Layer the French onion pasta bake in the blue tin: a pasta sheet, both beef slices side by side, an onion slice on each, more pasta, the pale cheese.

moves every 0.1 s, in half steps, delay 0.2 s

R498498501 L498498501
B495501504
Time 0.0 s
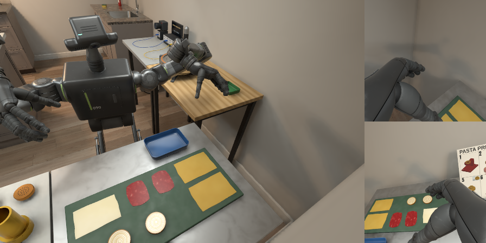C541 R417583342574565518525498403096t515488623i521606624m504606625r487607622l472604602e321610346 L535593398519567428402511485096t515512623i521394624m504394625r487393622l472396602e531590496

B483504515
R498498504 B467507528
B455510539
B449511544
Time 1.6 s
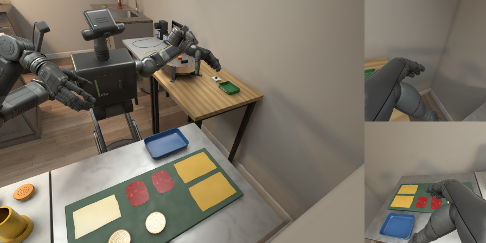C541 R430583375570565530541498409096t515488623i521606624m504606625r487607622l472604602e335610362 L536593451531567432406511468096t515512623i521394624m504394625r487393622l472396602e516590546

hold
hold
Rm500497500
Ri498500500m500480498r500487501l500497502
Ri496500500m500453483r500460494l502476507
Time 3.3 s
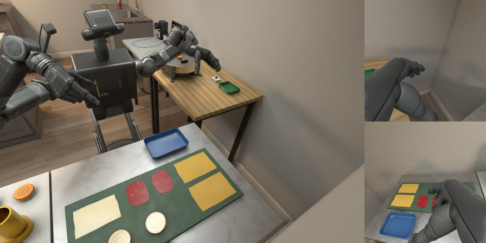C541 R435585376568567531542498409072t515488623i515606624m506544575r490540567l479539559e339610361 L536593450531567432406511468096t515512623i521394624m504394625r487393622l472396602e516590546

R594544550486498515500e590456496
R595552558482500516500e592450502
R594558562478500517500e593444509
R586564563473500515500e598440521
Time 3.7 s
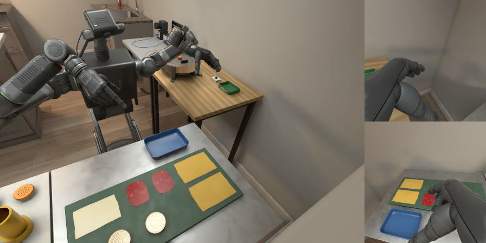C541 R453594385560575526544496410072t515488623i515606624m506544575r490540566l479539559e353602359 L536593450531567433406511468096t515512623i521394624m504394625r487393622l472396602e516590546

R575564559469500513500e593442528
R562562552469498511500e581446533
R548556540471498509500e570452535
R535546531474498507500e559460534
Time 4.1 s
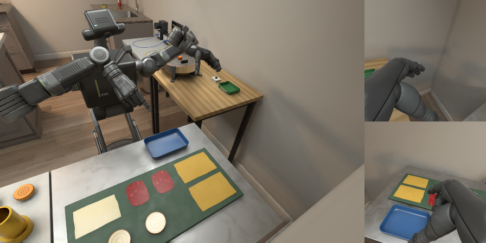C541 R472610398551586508545481413072t515488623i515606624m506544575r490540566l479539559e377588365 L537593450531567433406511468096t515512623i521394624m504394625r487393622l472396602e516590546

R524536521478500506500e546468529
R515524514484500503500e533482519
R505512506e516492510
Re504494505
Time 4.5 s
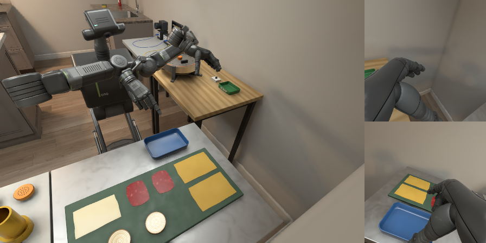C541 R478617402547588495547470417072t515488623i515606624m506544575r490540566l479539559e385582370 L536593450531567432406511468096t515512623i521394624m504394625r487393622l472396602e516590546

hold
hold
hold
hold
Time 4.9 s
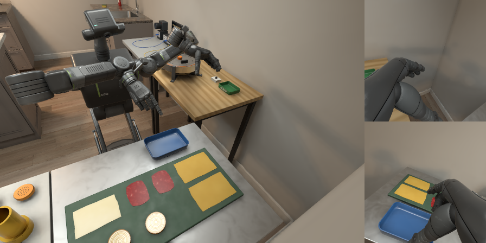C541 R478618402547588493547469417072t515488623i515606624m506544575r490540566l479539559e387580371 L536593450531567432406511468096t515512623i521394624m504394625r487393622l472396602e516590546

hold
hold
R496496498
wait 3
R498504501t500505501i500496501
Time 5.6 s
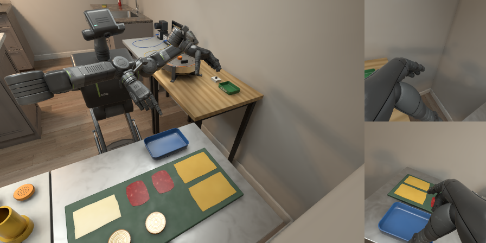C541 R478618402547588494547469417072t515488623i515606624m506544575r490540566l479539559e387580371 L536593450531567432406511468096t515512623i521394624m504394625r487393622l472396602e516590546

R500512503501500502500t500510502i500490502
R503524503t500511501i500489501
R504534502504498502500t500513500i500487500
R505546503505498503500t500510500i500489500
R505554503505500503500t500511500i500488500
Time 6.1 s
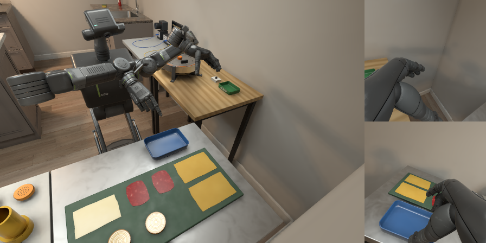C541 R479621403546589494547470417058t515497625i515596626m506544575r490540566l479539559e388581371 L536593450531567432406511468096t515512623i521394624m504394625r487393622l472396602e516590546

R507558505507500502500t500512500i500488500
R505560506508498503500t500511500i500488500
R504562505507498505500t500510500i500495500
R504560502507500505500t500507500i500495500
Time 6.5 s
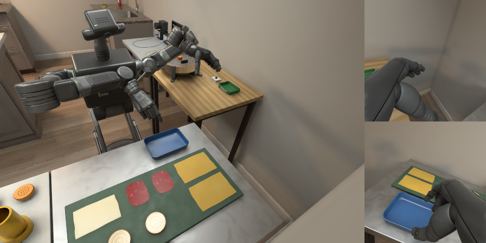C541 R480632404544590498548474416036t515511625i515580625m506544575r490540566l479539559e391587370 L536593450531567432406511468096t515512623i521394624m504394625r487393622l472396602e516590546

R504556502505500503500t500502499i500494499m500500499
R501552502505500503500t501515496i502480495m500500497r500500498l500500498
R498544501t500501500i500499500m500499500r500501500l500500501
R497540503t501511498i501492498m500500499r500501498l500500499
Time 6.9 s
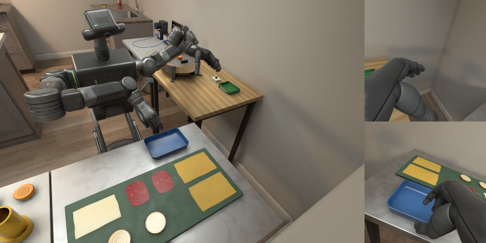C541 R482645405541591503550480416022t515521624i516572625m506544574r490540566l479539559e394595369 L536593450531567432406511468096t515512623i521394624m504394625r487393622l472396602e516590546

R494534505t499494501i498510502m500500502r500500501l500500501
R492528509
R491516514t499493502r500500501
R488506516
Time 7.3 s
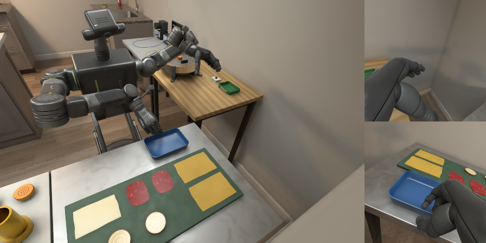C541 R481655405541591504550482415014t516527623i516567624m506544574r490540566l479539559e396601368 L536593450531567432406511468096t515512623i521394624m504394625r487393622l472396602e516590546

R485500519
R483498523i500498500
R486498523
R487498522i500496500
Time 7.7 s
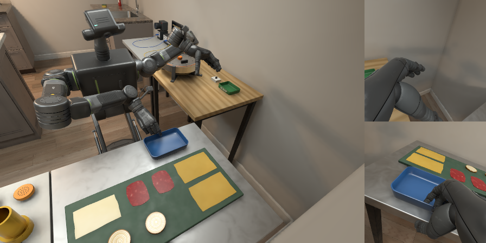C541 R479656409541591504550482415022t515522625i515574625m506544575r490540566l479539559e397602369 L536593450531567432406511468096t515512623i521394624m504394625r487393622l472396602e516590546

R487498519
R488498516
R494494508i501496500
R499488498
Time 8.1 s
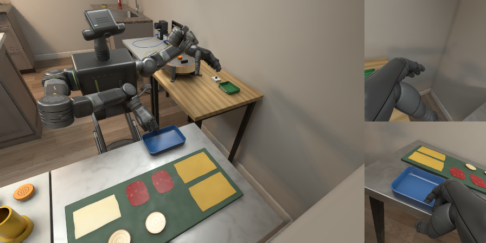C541 R477656413541591504550482415021t515522625i515573626m506544574r490540566l479539559e399601370 L536593450531567432406511468096t515512623i521394624m504394625r487393622l472396602e516590546

R505474490
R507464486i500498499
R504472489i499501500
Ri499502500
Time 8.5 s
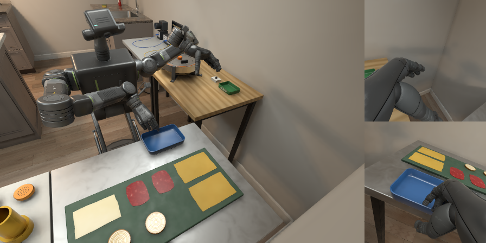C541 R477653413541591504550482415020t515522625i516569626m506544574r490540566l479539559e398599370 L536593450531567432406511468096t515512623i521394624m504394625r487393622l472396602e516590546

R499496498
Ri500501500
hold
R503492495502500499500
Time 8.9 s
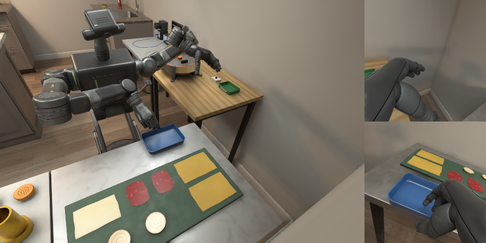C541 R478650412540591504550482415020t515522625i515571625m506544575r490540566l479539559e397598370 L536593450531567432406511468096t515512623i521394624m504394625r487393622l472396602e516590546

R509488486503500500500
R522482473504500502500
R532478461505500503500
R548474445508500503500
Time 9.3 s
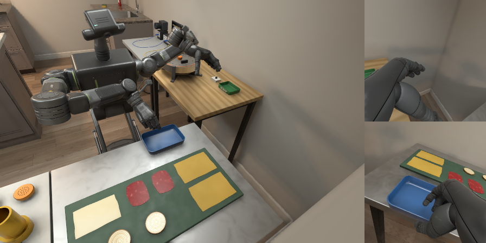C541 R479649410540591505550483415021t515522625i515571626m506544575r490540566l479539559e397598369 L536593450531567432406511468096t515512623i521394624m504394625r487393622l472396602e516590546

R558474433508502503500
R568480422510502505500
R572486421510500505500
R575492416510500505500
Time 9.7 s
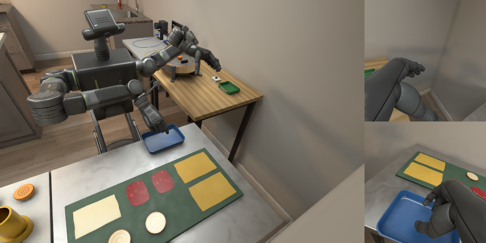C541 R490644398537592510550489414021t515522625i515571626m506544575r490540566l479539559e395597368 L536593450531567432406511468096t515512623i521394624m504394625r487393622l472396602e516590546

R575498416511502504500
R571508423511502504500
R566516429510502505500
R552522444
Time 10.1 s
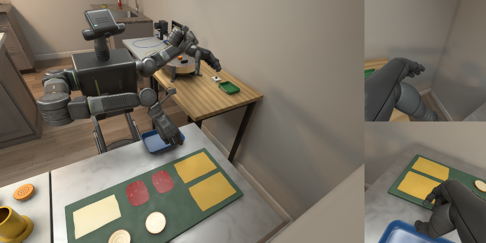C541 R508644379533593519550500413021t515522625i515571626m506544575r490540566l479539559e402601372 L537593450531567433406511468096t515512623i521394624m504394625r487393622l472396602e516590546

R538526459503500500500
R523526475
R509520486
R503510495
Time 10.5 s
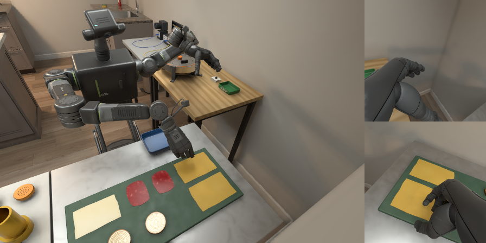C541 R517649370531592522550504413021t515522625i515571626m506544575r490540566l479539559e409606376 L537593450531567432406511468096t515512623i521394624m504394625r487393622l472396602e516590546

hold
hold
hold
hold
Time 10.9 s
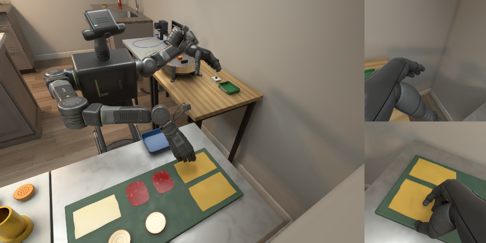C541 R518651369532592521549503413021t515522625i515571626m506544575r490540566l479539559e410607376 L536593450531567432406511468096t515512623i521394624m504394625r487393622l472396602e516590546

hold
R497500500
R500502500
R502504499498500501500
R502502499
R502502499
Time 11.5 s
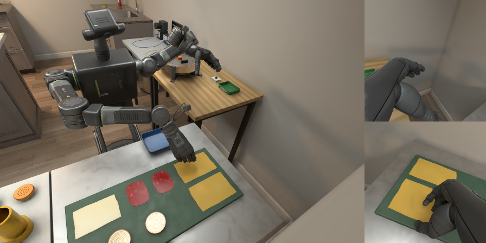C541 R518652369531593521549503413021t515522625i515571626m506544575r490540566l479539559e411608377 L536593450531567432406511468096t515512623i521394624m504394625r487393622l472396602e516590546

R502504499
R500506500
R497506500
R497506500500500500500
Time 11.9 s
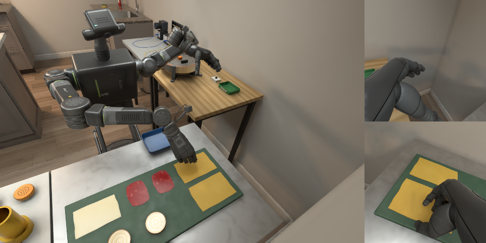C541 R519653368531593521549503413021t515522625i515571626m506544575r490540566l479539559e411608377 L537593450531567432406511468096t515512623i521394624m504394625r487393622l472396602e516590546

R497508500
R498508501
R498508501
R498508501
